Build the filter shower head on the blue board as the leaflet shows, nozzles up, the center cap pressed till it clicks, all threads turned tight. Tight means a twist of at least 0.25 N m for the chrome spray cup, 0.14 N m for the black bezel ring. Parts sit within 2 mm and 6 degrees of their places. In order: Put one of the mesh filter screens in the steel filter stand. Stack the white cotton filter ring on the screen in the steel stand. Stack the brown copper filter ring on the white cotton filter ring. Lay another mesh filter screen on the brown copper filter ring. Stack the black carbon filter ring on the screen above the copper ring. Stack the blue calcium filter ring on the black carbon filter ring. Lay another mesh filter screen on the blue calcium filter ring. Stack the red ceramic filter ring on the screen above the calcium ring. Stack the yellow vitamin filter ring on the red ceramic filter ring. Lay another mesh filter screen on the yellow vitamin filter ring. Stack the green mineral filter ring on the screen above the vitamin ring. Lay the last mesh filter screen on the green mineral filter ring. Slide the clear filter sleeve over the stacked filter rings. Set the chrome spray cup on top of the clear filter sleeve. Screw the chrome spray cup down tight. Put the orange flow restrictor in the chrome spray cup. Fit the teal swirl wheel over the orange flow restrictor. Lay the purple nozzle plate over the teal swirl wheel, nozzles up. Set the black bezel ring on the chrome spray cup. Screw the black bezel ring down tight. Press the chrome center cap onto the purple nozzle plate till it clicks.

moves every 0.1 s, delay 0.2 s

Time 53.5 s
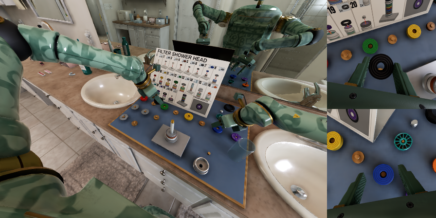C545 R570609331488589545597500526064e620544250 L497589355542588520541501409045e412514317

L516474454499518500500
L517479452500517500500
L518483451500515500500
L516492454499514500500
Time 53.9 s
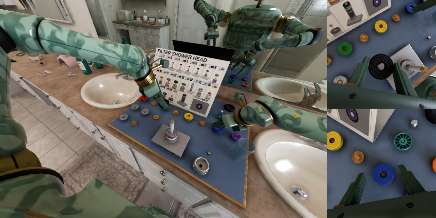C545 R570609331488588545597500526064e620544250 L505578333546588508515501401045e412509315

L514498461499513500500
L510504472499509500500
L506506482
L503505491
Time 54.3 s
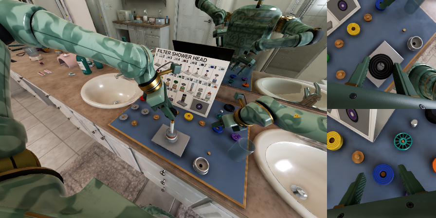C545 R570609331488588545597500526064e620544250 L511577320547589501501500400045e417506316

L501502496500501500500
hold
hold
L499503500
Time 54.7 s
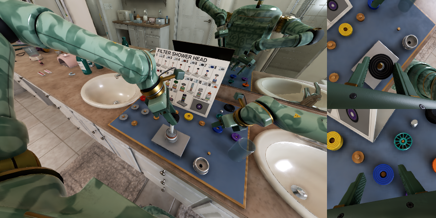C545 R570609331488588545597500526064e620544250 L512578318547588500500500400045e418505317

L499507501
L500510500
L500511500
L500507499
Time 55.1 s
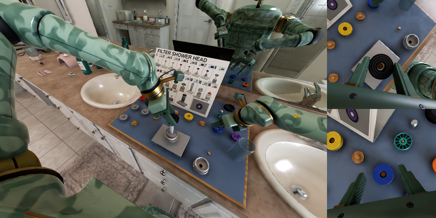C545 R570609331488588545597500526064e620544250 L511581318547588500500500400045e419507317

hold
hold
hold
R499508500 L499510500
R499517500 L500521499
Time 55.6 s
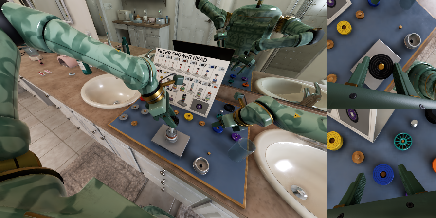C545 R570609332488588545597500526064e620544250 L512583318547588500500500400045e419507318

R499520500 L500530499500500499500
R500516500 L500532499
R499509499 L500527499e505518509
L500519499e505513506
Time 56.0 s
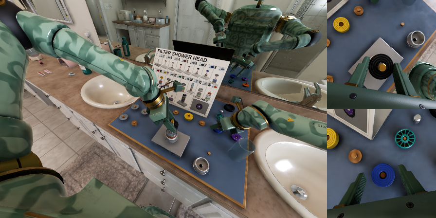C545 R569615332488589545597500526064e619549251 L511593318547588500500500400045e422512321

L500509499e502507503
R501500499
hold
hold
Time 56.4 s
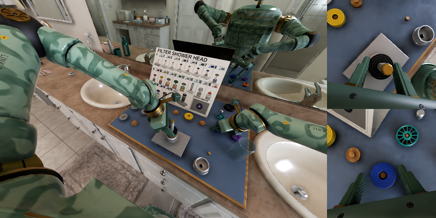C545 R569616331488588545597500526064e618549251 L511600318547588500500500400045e423516323

R500500500500500500477 L500500499499500500519
hold
L500499500500500500500
hold
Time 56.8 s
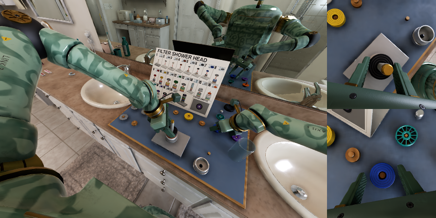C545 R570617332488588545597500526047e619549251 L511600318547588499500500400064e423516323

R499497499 L499498500
R497488499 L499489499
R493477498 L499477499
R481467495500501500500 L500463500
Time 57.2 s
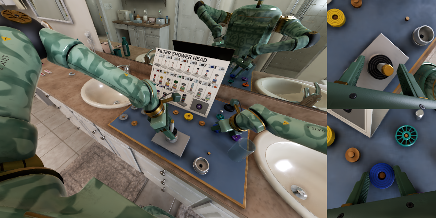C545 R569616331488589545597500526047e619548251 L511599318547588500500500400064e422515322

R469464492 L499455501
R460463490500502500500 L494455507500497500500
R457464489500502500500 L487462516500494501500
R456465489500502500500 L479479528501489501500
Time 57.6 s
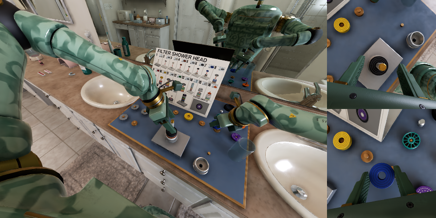C545 R560603329489588545597500524047e616541255 L511583319547588500500500400064e417506317

R456465490 L472496536500485500500
R455466490500502500500 L470510539500483500500
R454468489500502500500 L471517536500483500500e481518496
R453472488500502500500 L474523534501483500500
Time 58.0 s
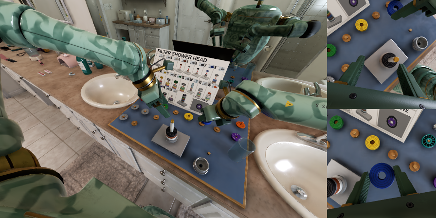C545 R542588325490588546598500521047e608531262 L501576331547588508518499402064e407508312

R451478488 L475527532500482500500
R452488488500502500500 L474531533500481500500
R457496490 L473532533500481501500
R468503492 L474533532501482501500
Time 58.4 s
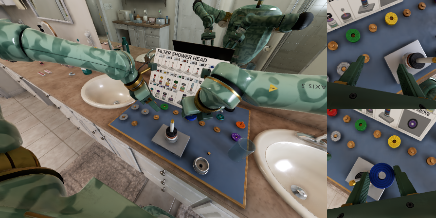C545 R522578320492588546598500519047e593524271 L490587345543588519542499409064e402515311

R480506495500500501500 L476532531501482500500
R492505497 L479529526500484500500
L483526521500487500500e501514505
L489522514
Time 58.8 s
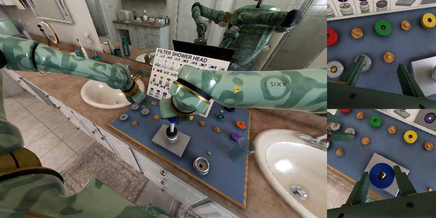C545 R511579317492588546599500517047e585524275 L479601358536588530564499423064e401520313

L493517508501497500500
L497509503
hold
L500500499
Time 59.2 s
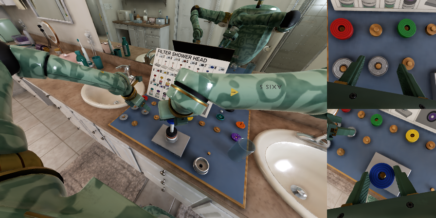C545 R511580317492588546599500517047e585525275 L474610363533588533571500429064e402524314

hold
R500500500
R500503500
R500508499
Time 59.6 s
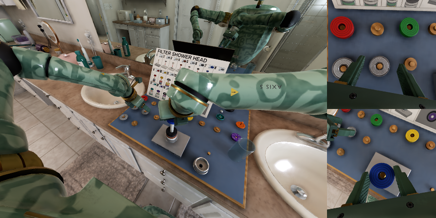C545 R511580317492588546599500517047e585525275 L474610364533588533571500429064e402524314

R500511499 L500499500
R500511499
R500507499
hold
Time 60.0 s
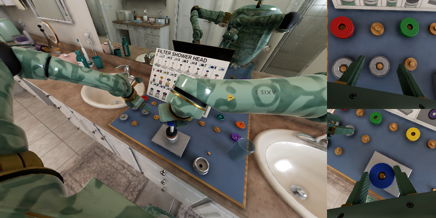C545 R511584317492588546599500517047e585527275 L474610364533588533571500429064e402524314

hold
hold
R500508500 L500508499
R501518500 L500516498e508503506
R501526500 L500519498e511499507
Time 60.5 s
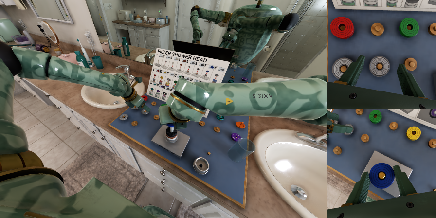C545 R511585317492588546598500517047e585528275 L474610364533588533571500429064e402525315

R500527500 L500515499e508501506
R500522500 L500508499
R500515499 L500502499
R500508499
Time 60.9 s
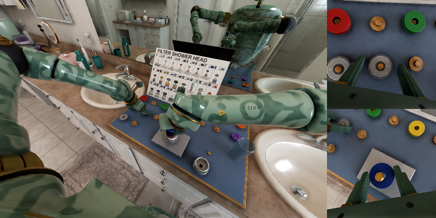C545 R511596317491588546598500517047e585535276 L474617363533588533571500429064e405525317

hold
hold
hold
R500499500500500500517 L500499500499500500477
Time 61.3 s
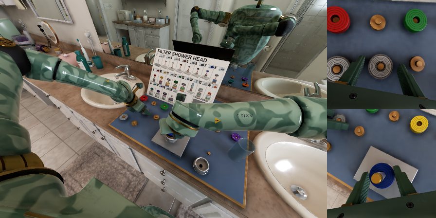C545 R511598317491588546598500517047e585536276 L474617363533588534571500429064e405525317

hold
L500500500500500500500
hold
hold
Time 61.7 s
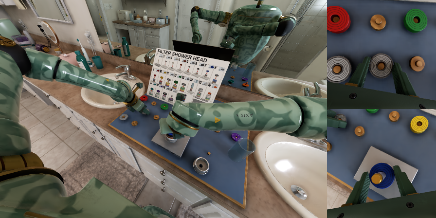C545 R511598317491588546598500517047e585536276 L474617363533588533571500429044e406525317

hold
hold
R500500499
R500494499 L501493499
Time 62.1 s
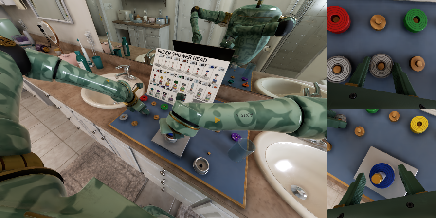C545 R511598317491588546598500517064e585536276 L474617363533588533571500429044e406525317

R500483500 L502482497
R500467500 L507472491500504500500
R501454499 L514467482500510500500e494486492
R511454500500501500500 L521465474501515500500
R528465504500502500500 L525462468501518500500
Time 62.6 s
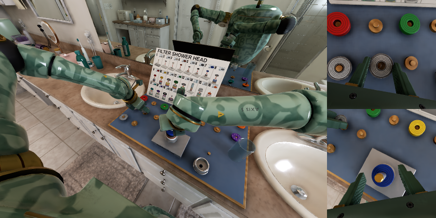C545 R511589317492588546599500517064e586529275 L476609361534588532568500427044e404520315

R544483507500502500500 L528462465500519500500
R553498508500503500500 L529461464500519500500
R555509508500503499500 L528463465500520500500
R554516509500503499500 L527466465500520500500
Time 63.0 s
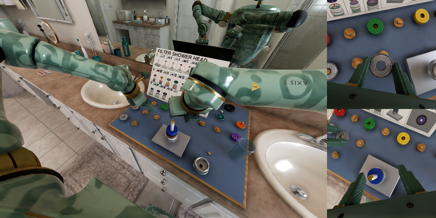C545 R524577319493588547599501515064e598524268 L487594348541588523548500412044e404512312

R551521509500503500500 L527472464499519500500
R548524507500504500500e526514479 L530476462499518500500
R538523505 L531484461499517500500e520492508
R524519503 L528493463500517500500e520502512
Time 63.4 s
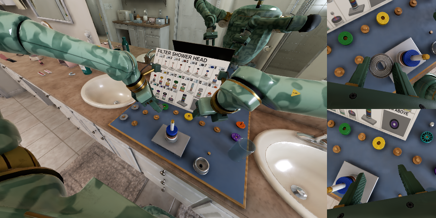C545 R546584323495588547599501510064e612530259 L499580334546588510522500402044e409505312

R511514502 L522501470500514500500e518507513
R503506501 L515505480e513511512
L509505488499503499500
hold
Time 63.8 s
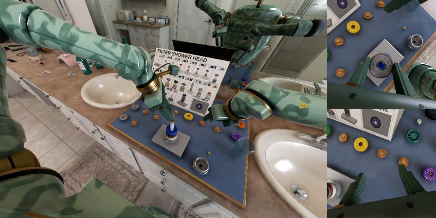C545 R555592325496588547600500509064e615534256 L510578320546589501501501400044e417507316

L501501499
hold
hold
L499503499
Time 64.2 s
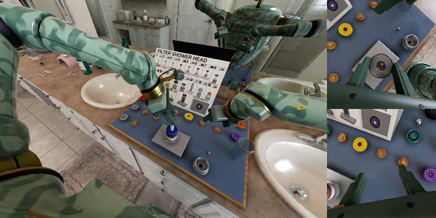C545 R555592325496588547600500509064e615534256 L512580318547588499499500400044e417508318

L498507500
L498510500
L499511500
L500507499
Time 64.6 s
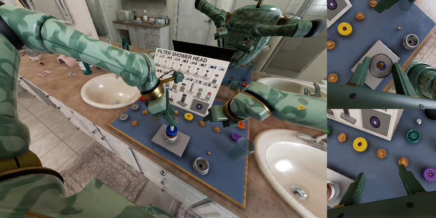C545 R555592325496588547600500509064e615534256 L511582319547588499499500400044e417509318

hold
hold
L500512500
L500523500
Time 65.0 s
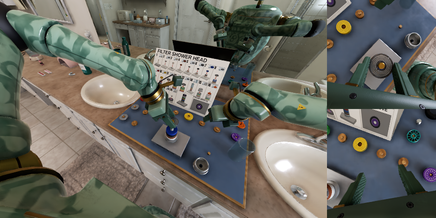C545 R555592325496588547600500509064e615534256 L511584318547588499499500400044e418510319

L500526499
L500520499
L500511499
L500503499
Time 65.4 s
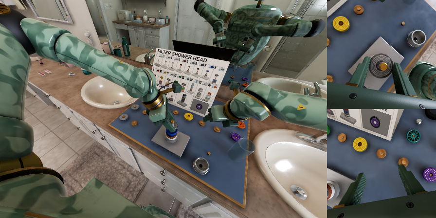C545 R555592325496588547600500509064e615534256 L511593318547588499499500400044e420514321

hold
hold
L500499500500500500520
hold
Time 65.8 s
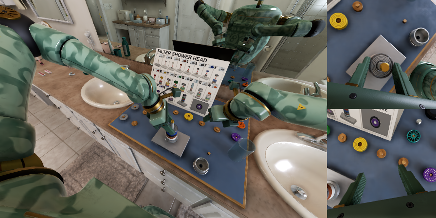C545 R555592325496588547600500509064e615534256 L511595318547588500500500400045e421514322

hold
hold
L500498499
L500489499
L499476500e492490493
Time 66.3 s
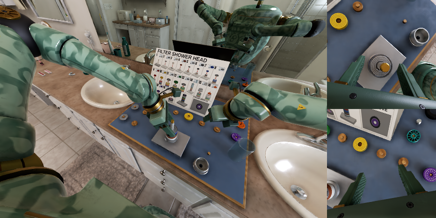C545 R555592325496588547600500509064e615534256 L511594318547588500500500400064e421514322

L498462502e488486489
L496456507500499500500e486485487
L490464520500493500500e482490487
L482481534500486500500e480499489
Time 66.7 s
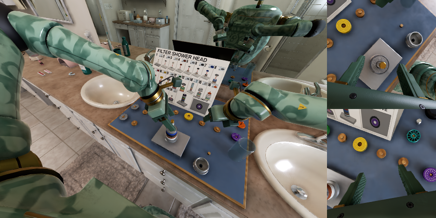C545 R554592325496588547600500509064e615534256 L510580320547588500500500400064e416509317

L476498545500483501500e480508493
L475508548500483501500e484511496
L476513545500483500500
L477516542501482500500
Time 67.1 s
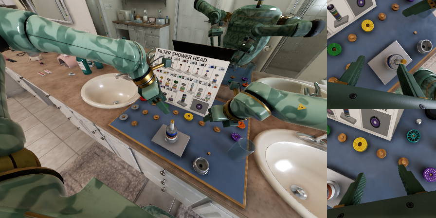C545 R555592325496588547600500509064e615534256 L501577336546588509522499402064e408511314

L477519543501481500500
L476522545501480500500
L475524547500480501500
L474524547500480501500
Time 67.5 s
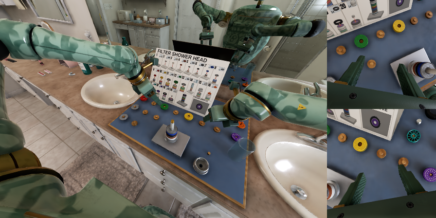C545 R555592325496588547600500509064e615534256 L491585354542588522547499412064e405515314

L474524547501480500500
L474524546501481500500
L474524545500481500500
L476523542500481500500
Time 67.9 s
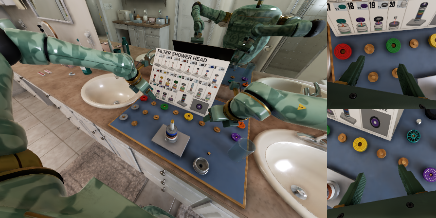C545 R555592325496588547600500509064e615534256 L478596376533588533572499430064e407519316

L479522537501482501500
L483521530501485501500
L489518521501491500500
L493516513
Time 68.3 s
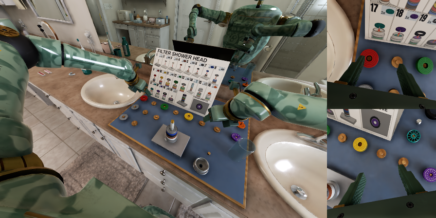C545 R555592325496588547600500509064e615534256 L470604389525589539585500448064e413522320

L497510506
hold
hold
hold
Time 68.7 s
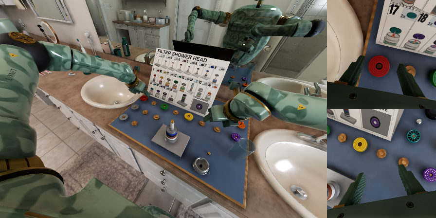C545 R555592325496588547600500509064e615534256 L468609393524588541587500450064e415525322

L499508499
L499516499
L499518499
L499514499e505504503
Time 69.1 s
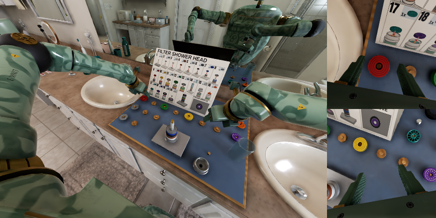C545 R555592325496588547600500509064e615534256 L468612392523588541587500450064e415526323

L499508499e505500502
Le503498501
hold
hold
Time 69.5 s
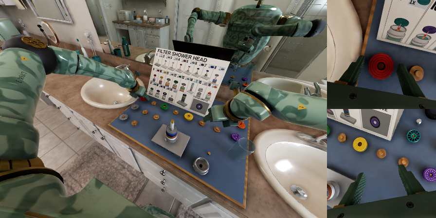C545 R555592325496588547600500509064e615534256 L468616392523588541587500450064e417527324

L500499499500500500477
hold
hold
hold
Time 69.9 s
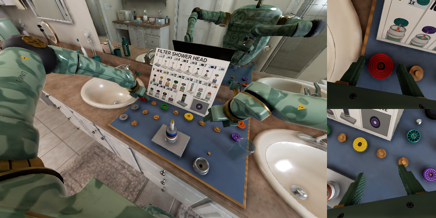C545 R555592325496588547600500509064e615534256 L468616392523588541587500450047e417527323

L500498500
L501489498
L503478494500501500500
L509473483500507500500
L516473472500513500500
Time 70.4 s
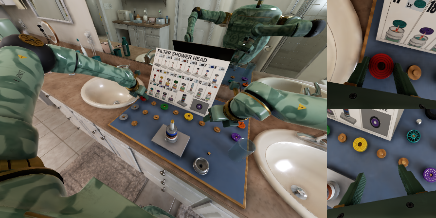C545 R555592324496588547600500509064e615534256 L469612391524588541586500449047e416524322

L522473462500516500500
L525473456500518500500
L526473453500520500500
L526473453499520500500
